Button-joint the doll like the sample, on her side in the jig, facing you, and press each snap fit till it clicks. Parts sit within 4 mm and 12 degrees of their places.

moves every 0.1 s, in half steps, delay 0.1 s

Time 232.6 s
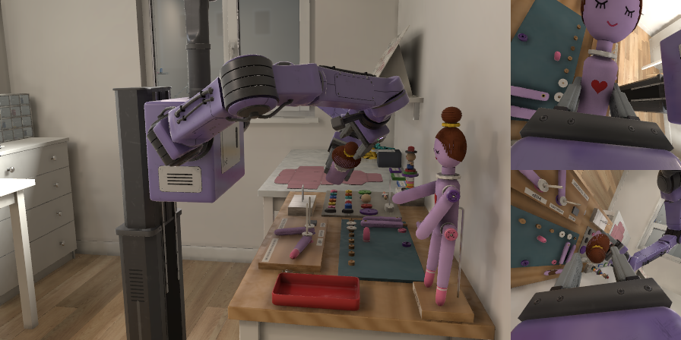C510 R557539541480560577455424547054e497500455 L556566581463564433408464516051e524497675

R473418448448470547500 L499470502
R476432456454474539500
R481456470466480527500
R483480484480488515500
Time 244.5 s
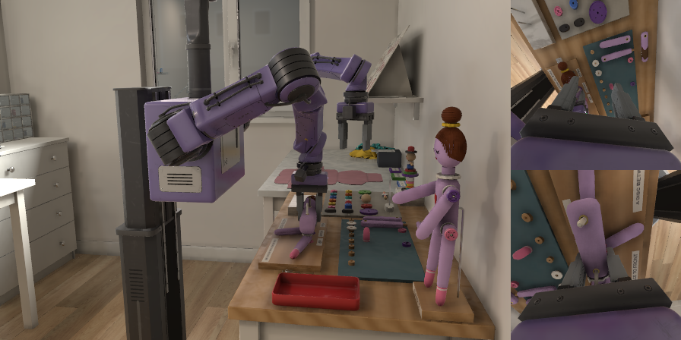C510 R534595564500600500402500519039e518497493 L569549587500600500578500437062e530490661

R500500500500500500511
hold
hold
hold
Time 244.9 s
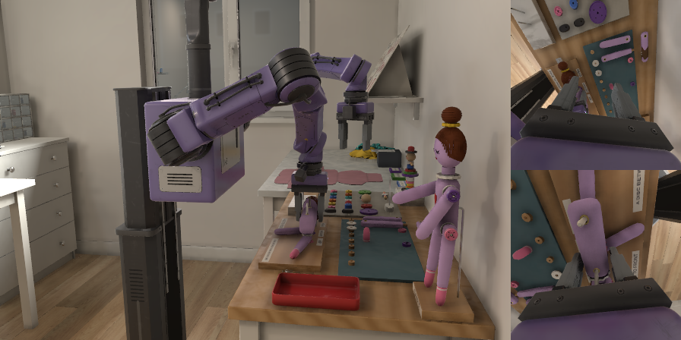C510 R534595564500600500402500519050e518497493 L569550587500600500578500437062e530490661

R500494500 L505496504
R500486500 L515488511
R502468501 L532472521
R505448502 L551456534
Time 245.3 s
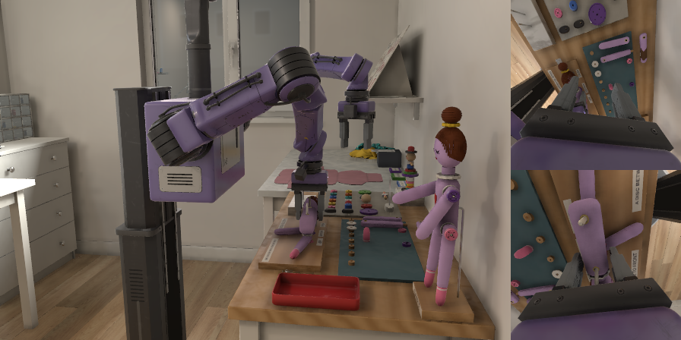C510 R534594564500600500402500520050e518497493 L571548588500600500578500437062e530490661

R515424505500502500500e482472487 L557450539
R530406507500506500500e479470488 L548458535
R551404514500508500500e484476502 L530474520
R572420519500512500500e496486520 L514488508
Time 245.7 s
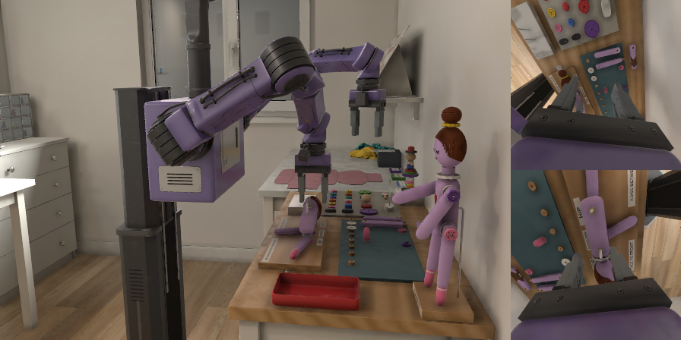C510 R538580565500600500402500522050e515492491 L580540594500600500578500437062e529489661

R590456525500514500500e512506538
R601494528500516500500e526526549
R594536525500516500500e535546553
R577576519500512500500e538558548
